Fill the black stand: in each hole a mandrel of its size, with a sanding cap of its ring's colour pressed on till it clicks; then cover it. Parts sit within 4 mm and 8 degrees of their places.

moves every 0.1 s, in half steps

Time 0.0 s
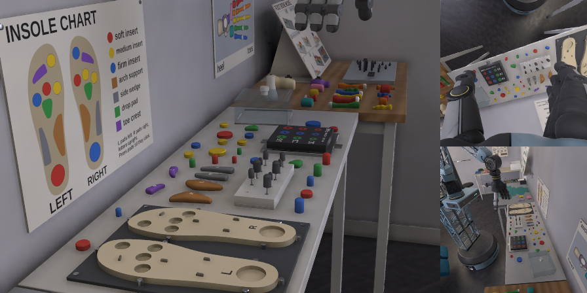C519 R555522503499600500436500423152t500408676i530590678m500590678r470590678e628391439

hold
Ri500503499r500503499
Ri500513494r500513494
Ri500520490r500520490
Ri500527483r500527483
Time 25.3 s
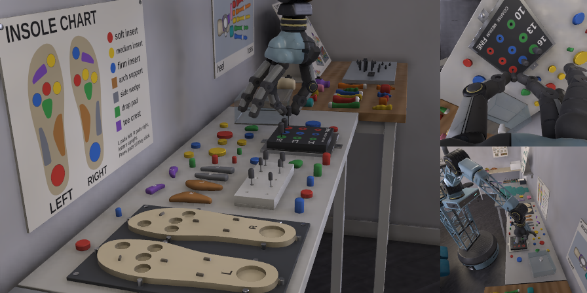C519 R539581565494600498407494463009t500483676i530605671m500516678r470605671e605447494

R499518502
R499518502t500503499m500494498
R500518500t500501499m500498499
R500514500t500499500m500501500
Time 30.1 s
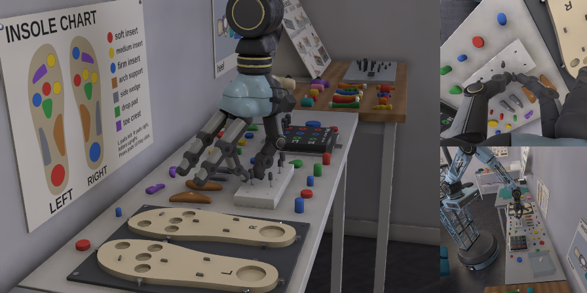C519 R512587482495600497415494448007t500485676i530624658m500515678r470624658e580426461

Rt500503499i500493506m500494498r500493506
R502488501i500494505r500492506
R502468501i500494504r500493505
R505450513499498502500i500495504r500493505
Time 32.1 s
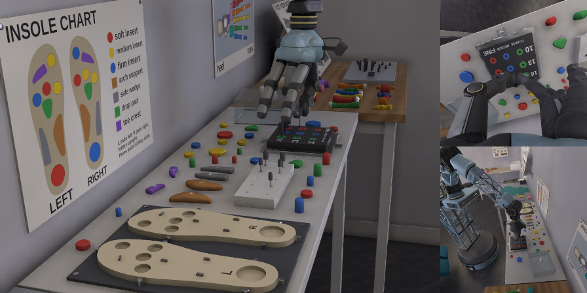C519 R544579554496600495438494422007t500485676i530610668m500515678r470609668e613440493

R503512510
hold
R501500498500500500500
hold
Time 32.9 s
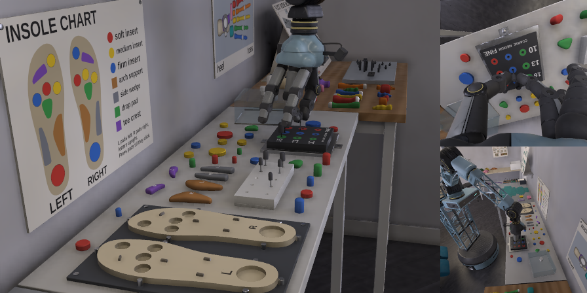C519 R544582554496600495438494422007t500485676i530610668m500515678r470609668e613442495

R500518500
R498518499
R500518500m500497499
R500516500t500501500m500499500
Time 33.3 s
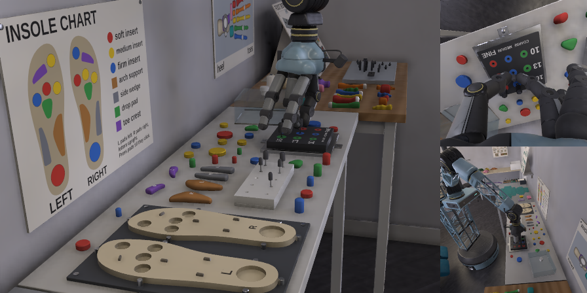C519 R544585554496600495438494422007t500485676i530610668m500515678r470609668e613444496

R500514500t500499500m500501500
hold
Rt500499500m500501500
R500500500t500498500
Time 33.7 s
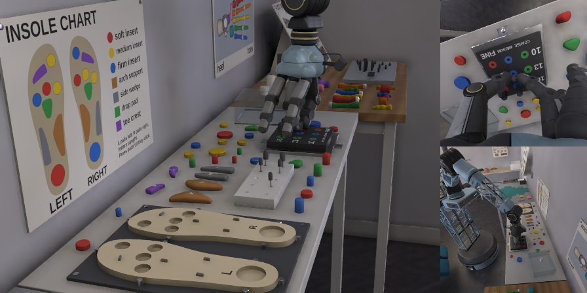C519 R544587554496600495438494422010t500483676i530610668m500516678r470609668e612445496

Rt500497500m500503500
Rt500496500m500504500
Rt500495500i500507496m500503500r500507495
Rt500497500i500511492r500511492
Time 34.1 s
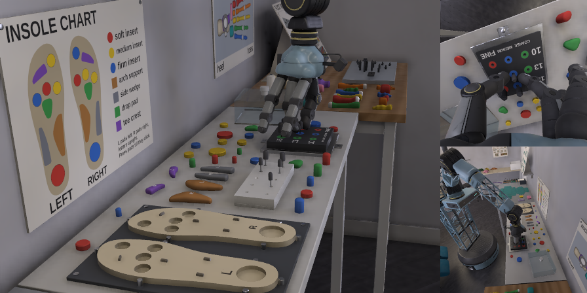C519 R544587554496600495438494422017t500479676i530615665m500520678r470613666e612446496

R500488500i500510492r500511492
R500470500r500508494
R496452485500502500500r500505496
R488446459500508500500r500503497
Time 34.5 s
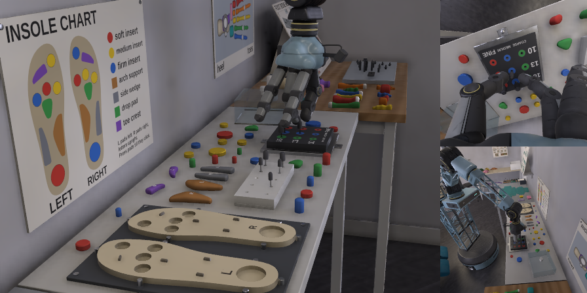C519 R544581553496600495437494423018t500478676i530617664m500520678r470623659e613442495

R477450429500514500500t500499500r500502498
R470464407500518500500
R469480396500520500500
R467492392498520499500
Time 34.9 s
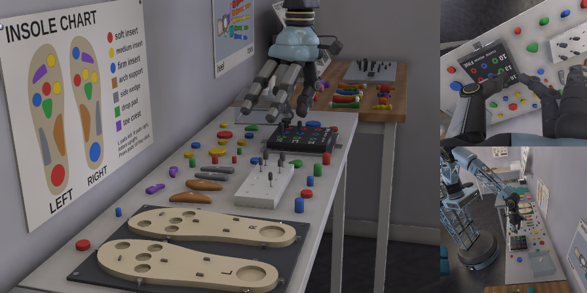C519 R538574534495600496427494431019t500477676i530617664m500520678r470624657e610430485

R467500392498520499500
R468506391498520499500
R470510397500520500500
R472516406500518500500
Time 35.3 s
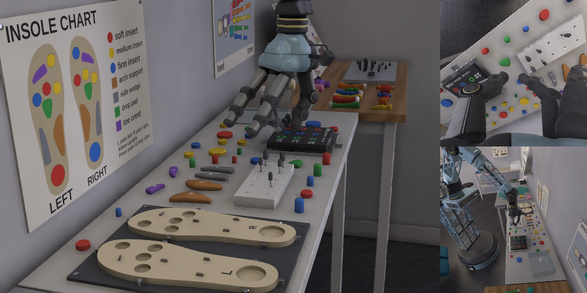C519 R531576513495600497418494442019t500477676i530617664m500520678r470624657e602423474

R478520425500514500500
R485524450498510499500
R491518474
R497510490
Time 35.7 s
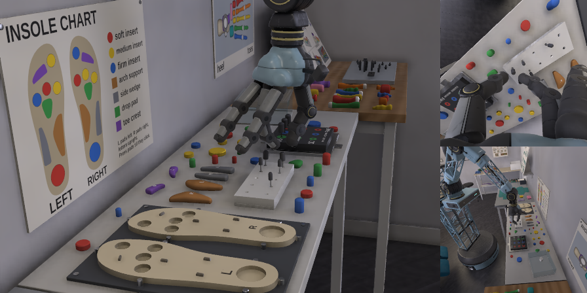C519 R528580504495600497415494448019t500477676i530617664m500520678r470624657e596422470

hold
hold
R500500500
R500502500
R500512500
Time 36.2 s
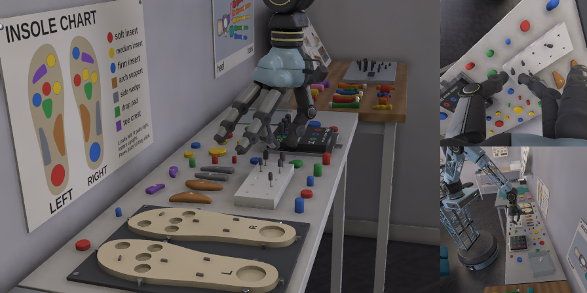C519 R528580503495600497415494447019t500477676i530617664m500520678r470624657e596422470

R500522500t500503500i500508493m500498500
R500530500t500506500m500495500
R502530501t500506500m500495500
R502522501t500506500m500495500
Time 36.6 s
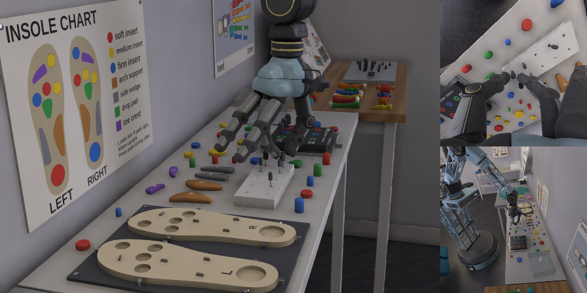C519 R528585504495600497415494447011t500482676i530621661m500516678r470624657e594426472

R500514500t500506500m500494500
Rt500502499m500499499
Rt500503498i500502498m500494497r500498502
Rt500503498i500499501r500494505
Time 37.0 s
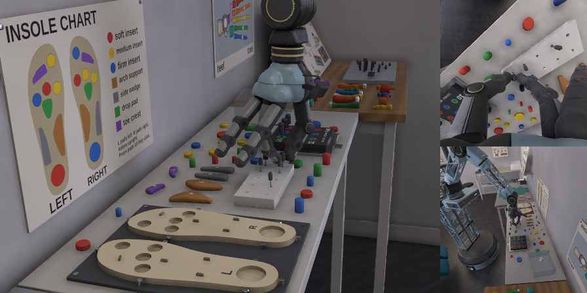C519 R528587504495600497415494447007t500484676i530621660m500515678r470624657e593427472

Rt500504499i500498502m500493498r500493506
Rt500504499i500497502m500494498r500492506
R500492500r500492506
R500476500i500498502r500493505
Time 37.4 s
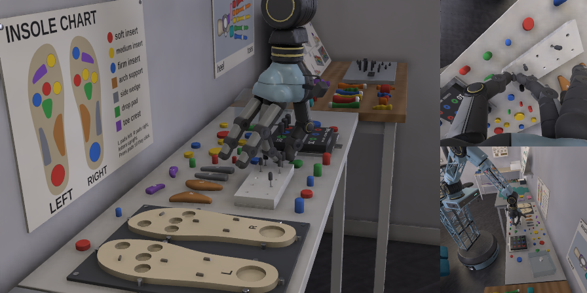C519 R528587504495600497415494447006t500484676i530617664m500514678r470615665e593426472

R501464506i500495503r500495504
R506462516
R512470538
R519478563i500497502
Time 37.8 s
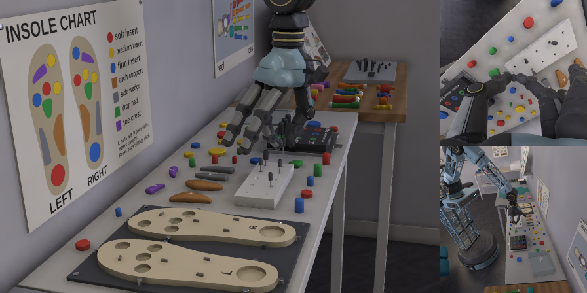C519 R529580507495600497415494447006t500485676i530612667m500514678r470610668e597423471

R527484583
R529486597
R531490601
R531494601
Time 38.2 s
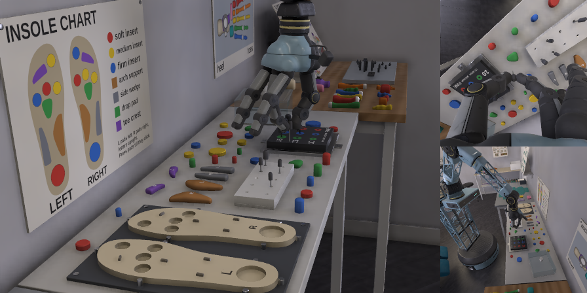C519 R535577525495600497415494447006t500485676i530610668m500514678r470610669e604427479

R530502595
R526506587
R521512567
R513516544
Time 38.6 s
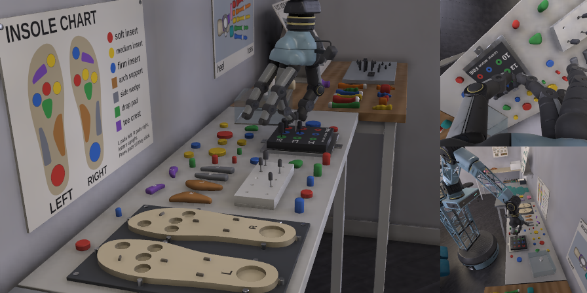C519 R540578543495600496415494447006t500485676i530609668m500514678r470610669e608433486

R508516523
hold
hold
hold
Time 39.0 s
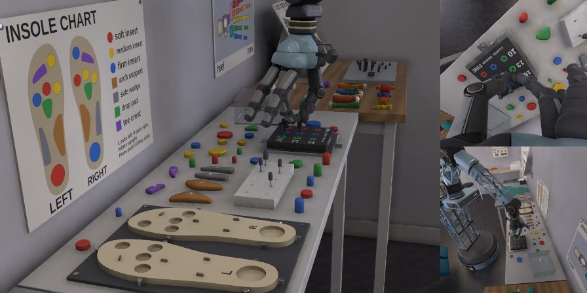C519 R541580546495600497415494447006t500485676i530609668m500514678r470610669e608436488

R500500500
hold
R500506500
R500512497
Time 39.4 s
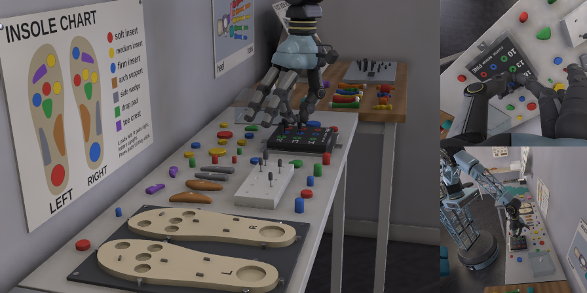C519 R541580546495600497415494447006t500485676i530609668m500514678r470610669e608436488

R500518497
R498518499
R500518500
R500518500t500503499m500496499
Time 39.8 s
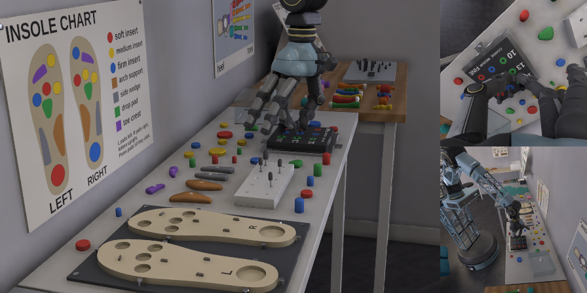C519 R541584546495600497415494447006t500484676i530609668m500514678r470610669e607438489

R502516501t500501500m500499500
R502514501t500499500m500501500
hold
Rt500499500
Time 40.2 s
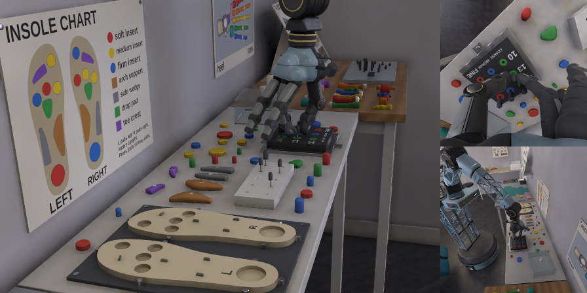C519 R541587546495600497415494447009t500483676i530609668m500516678r470610669e607439490

Rt500499500m500501500
Rt500496500m500503500
Rt500494500i500505497m500505500r500505497
Ri500510493m500504500r500510493
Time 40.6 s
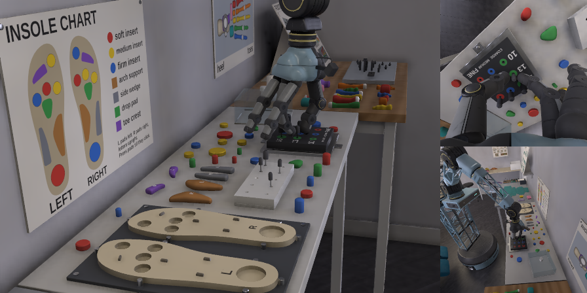C519 R541587546495600497415494447017t500479677i530612667m500519678r470613667e607439490

Ri500511492m500502500r500511492
R500490500t500499499i500509493
R500472500i500506495r500505495
R497458493r500504496
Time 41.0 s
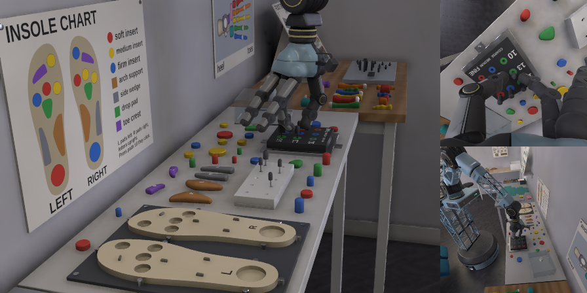C519 R542583546495600497415494447019t500478676i530623658m500520678r470622659e607438489

R494458481500498500500
R486466458500492500500t500501500i500501499m500499499r500502498
R477478429500486500500
R471486403500480500500m500499500
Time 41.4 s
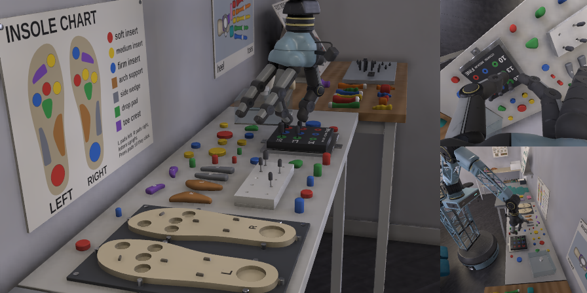C519 R538577535495600497419494442018t500478676i530623658m500519678r470624657e607431484

R468492391500478500500
R465496384500476500500i500502498
R465500384497476500500
R467504388497478500500
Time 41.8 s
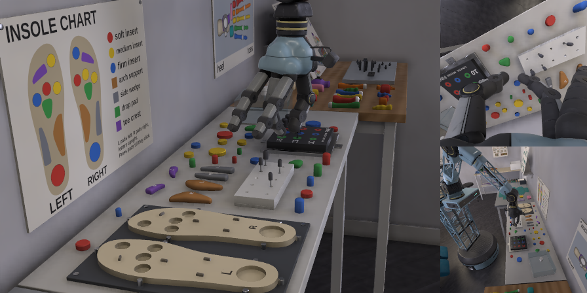C519 R531577512495600496430494429017t500478676i530623659m500519678r470624657e603424476

R470510397498480499500
R474514413500484500500i500503497
R481520437500488500500
R492518467499492502500
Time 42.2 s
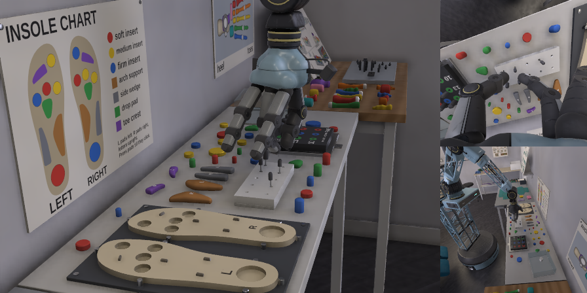C519 R527580496496600496437494422017t500479676i530623659m500519678r470624657e597422470

R497510488
hold
R500500500
hold
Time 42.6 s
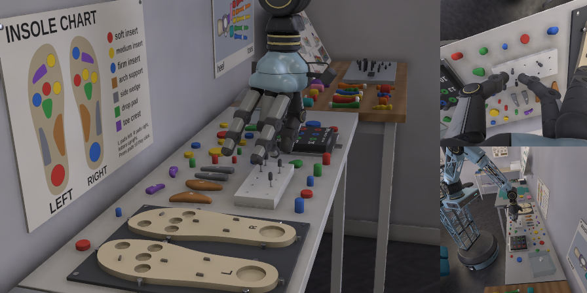C519 R526581495496600495438494422017t500478676i530622659m500519678r470624657e597423471

hold
R499510502
R499520502t500501500i500502498m500498500
R499530502t500504500m500495500
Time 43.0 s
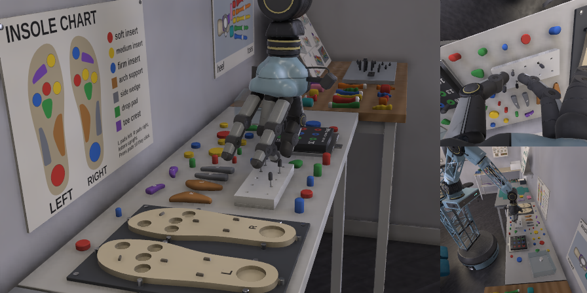C519 R526584496496600495438493422016t500479676i530622659m500518678r470624657e596424472

R500528500t500505500m500495500
R500522500m500495500
R500514500t500505500m500495500
R500506500t500505500m500495500
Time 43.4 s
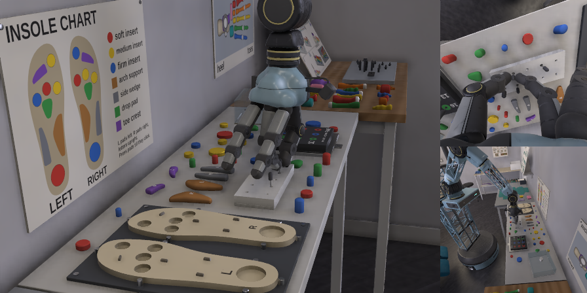C519 R526588496496600495438493422005t500484676i530621660m500513679r470624657e594427473

Rt500502500m500499500
Rt500501499i500502498m500495497r500498502
Ri500499500r500496504
Rt500503499i500498501m500493498r500495505
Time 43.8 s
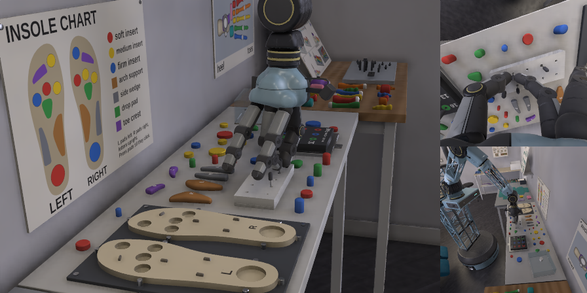C519 R526588496496600495438494422004t500484676i530618663m500511678r470622659e594427473

R500492500i500499501m500495499r500493506
R500474500
R504462508501498498500
R512462521501494498500i500501499r500497502
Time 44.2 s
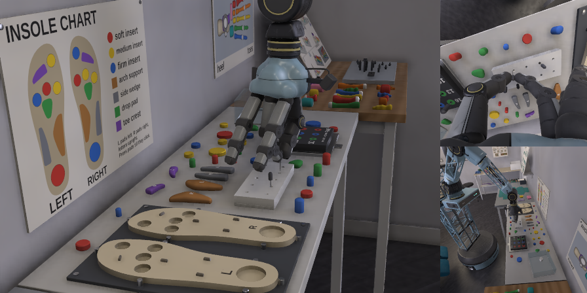C519 R527582497496600496439494421004t500484676i530618663m500511678r470616664e596425472

R522470545498486499500r500497502
R535478574497478500500r500496502
R547484595499470502500i500498501r500497502
R551488603500468500500
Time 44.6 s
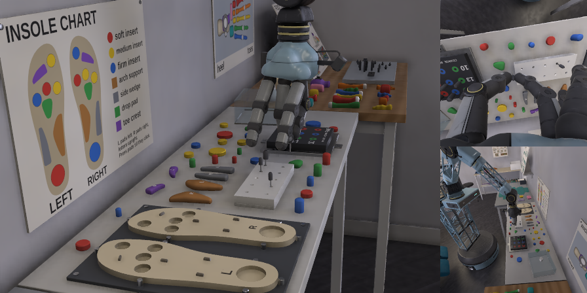C519 R534578512497600494453494412004t500484676i530616664m500511678r470612667e605425478

R553492605500468500500i500496502
R553498605500468500500i500496503
R551500603500468500500
R547504595500470500500
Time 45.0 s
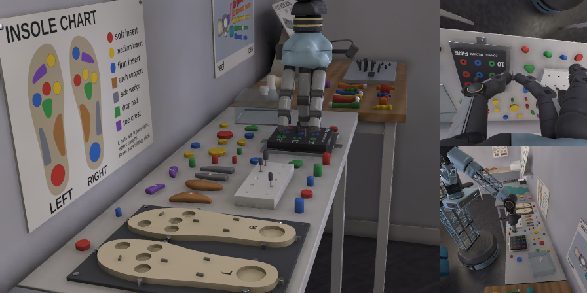C519 R545577533498600494474493404004t500484676i530612667m500511678r470612667e617431488

R539510580502476501500
R529518555502482501500
R516518529501490498500
R505510511501496498500
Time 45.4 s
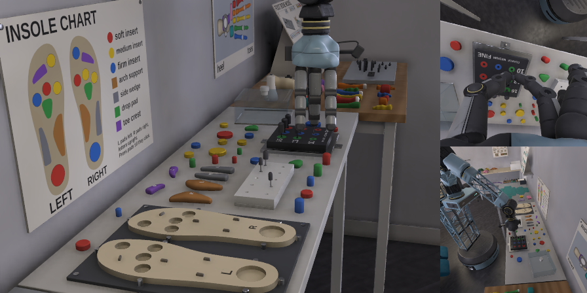C519 R550580543499600493486493401004t500484676i530612667m500511678r470612667e622438494

hold
hold
R500500500
hold
R500506500
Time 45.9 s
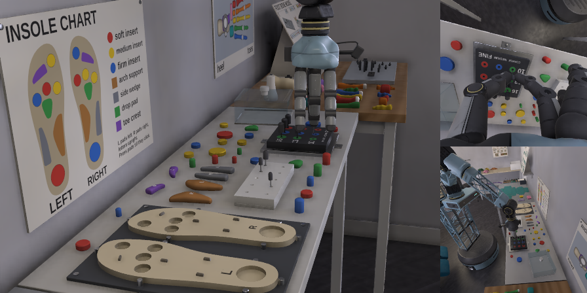C519 R550581543499600494486494401004t500484676i530612667m500511678r470612667e622438494

R500510497
R500516497
R501518498
R501518498
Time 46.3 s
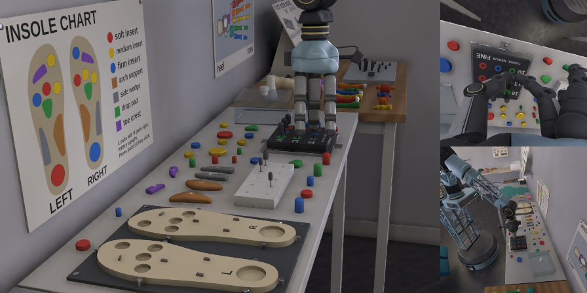C519 R550583543499600494485494401004t500484676i530612667m500511678r470612667e621439495

R500518500m500496499
R499516502t500501500m500498500
R500514503t500499500m500501500
R499508502
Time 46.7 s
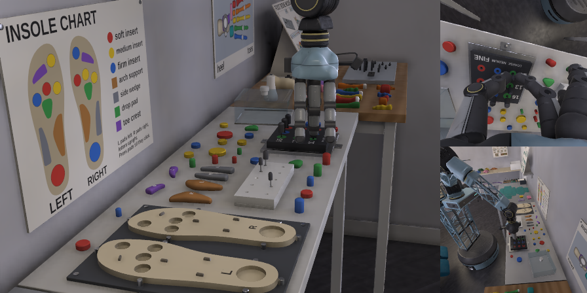C519 R550587543499600494485494401005t500484676i530612667m500512679r470612667e620441496

R500504500t500499500
Rt500499500m500501500
Rt500497500m500503500
Rt500495500i500504497m500506500r500504497
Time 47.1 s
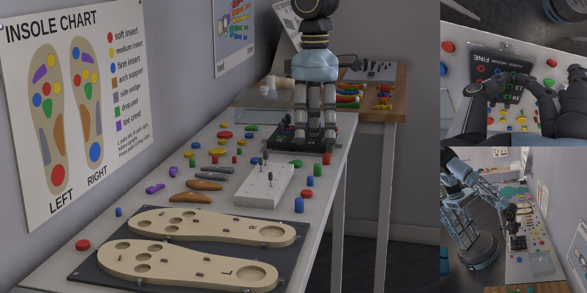C519 R550587543499600494485494401008t500482676i530612667m500514679r470612667e620442496

Ri500508494m500505499r500508494
Rt500498499i500510492r500510493
Ri500508493r500508494
R500496500i500506495r500505496
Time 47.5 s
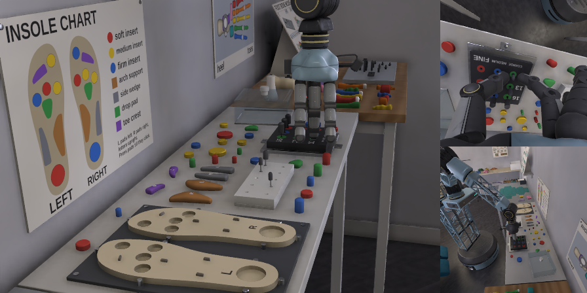C519 R550587543499600494485494401016t500479676i530621660m500519678r470622660e620442496

R500482500r500502498
R498466499r500501499
R495458494500498500500r500501499
R487460483500494500500t500498500m500502500r500501499
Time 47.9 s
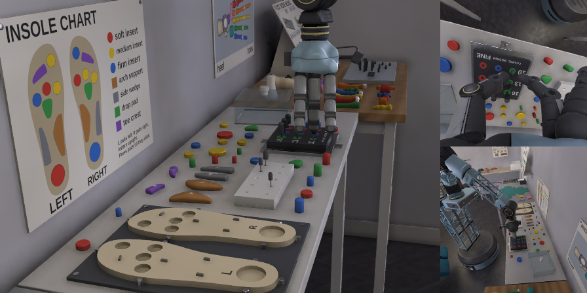C519 R550582543499600494486494401016t500479675i530625657m500519678r470624658e621438495

R471470462500484500500
R452478441500474500500
R436486422500468500500
R430490415500466500500
